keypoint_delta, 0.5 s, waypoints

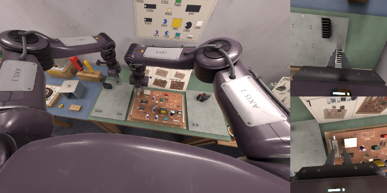R -34 542 384, 1 100 1, 98 0 -18, 25. L -211 561 501, 1 100 0, 15 -1 99, 17. Base. Camera 635, 0 86 52, 100 0 0

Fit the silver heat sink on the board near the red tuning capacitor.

R679481491486500546513500448 L647443450499499491502499509 B500500500
